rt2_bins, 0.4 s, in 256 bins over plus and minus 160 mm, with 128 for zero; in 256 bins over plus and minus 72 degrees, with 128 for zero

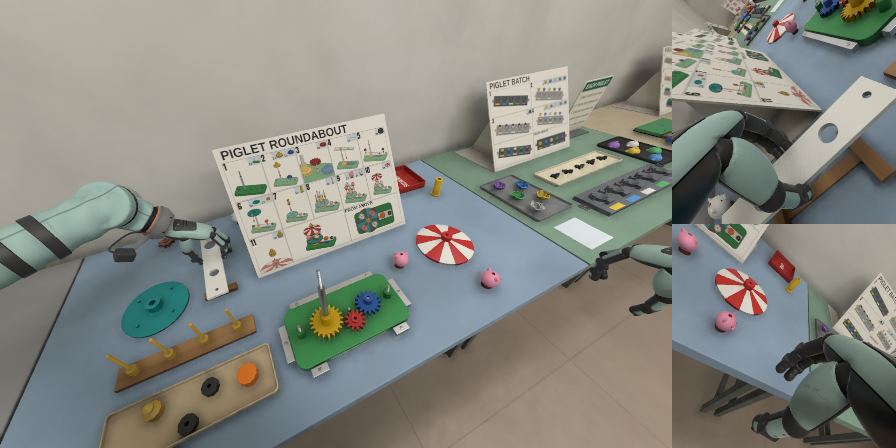R 510 -358 123, 0 0 -100, 97 26 0, 48, tips 13 9 104, 20 69 105, 6 70 105. L 526 383 63, 0 0 -100, -60 80 0, 36, tips 13 -15 104, 20 -63 105, 6 -63 105. Base. Head 11 26. Camera 229 18 470, 73 17 -67, 18 -98 -5

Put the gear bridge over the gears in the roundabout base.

0 128 128 128 128 128 128 105 128 128 128 128 128 128 128 128 128 117 112 171 129 128 141 189 128 128 128 128 128 128 128 128 128 128 128 128 128 128
